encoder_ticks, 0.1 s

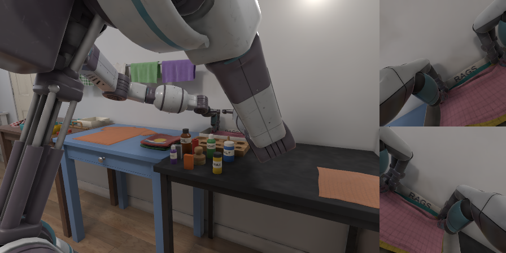R joints 66 8 -38 68 3 -49 33, 971 9 836, 34 3 -94, 93 12 34, 0, tips 21 41 153, 29 59 154, 7 56 153. L joints 86 36 -82 78 14 -50 77, 949 192 833, 34 4 -94, -93 -11 -34, 0, tips 22 -45 153, 31 -60 154, 6 -60 153. Torso joints 481. Base. Camera -199 -388 1120, 81 55 -21, 56 -83 -1
2801,2134,1611,2822,2080,1488,2419,0,21,41,153,29,59,154,7,56,153,3028,2453,1113,2938,2202,1478,2928,0,22,-45,153,31,-60,154,6,-60,153,481,0,0,2048

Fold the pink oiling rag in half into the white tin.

2801,2134,1611,2822,2080,1488,2419,0,22,54,149,29,55,152,6,60,153,3028,2453,1113,2938,2202,1478,2929,0,23,-57,150,29,-55,152,6,-61,153,481,0,0,2048
